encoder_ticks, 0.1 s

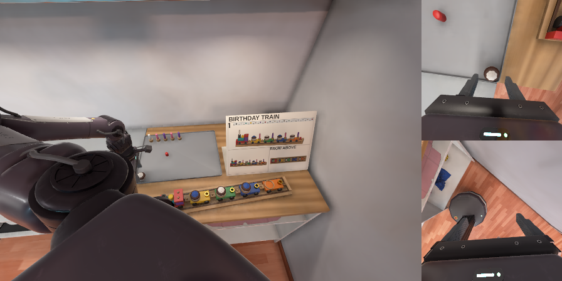R joints 26 121 -29 144 -68 17 133, 264 -360 272, 0 0 -100, 0 -100 0, 110. L joints 76 115 -116 103 -50 -2 38, 172 569 64, 0 0 -100, -61 -79 0, 61. Torso joints 772. Base. Head 42 48. Camera 110 54 722, 49 45 -74, 67 -74 0
2345,3426,1719,3686,1279,2237,3556,110,2908,3356,725,3220,1476,2021,2482,61,772,0,0,2048,2530,2594

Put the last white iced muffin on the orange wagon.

2345,3426,1718,3686,1280,2237,3556,110,2908,3354,721,3218,1481,2022,2482,61,772,0,0,2048,2530,2594
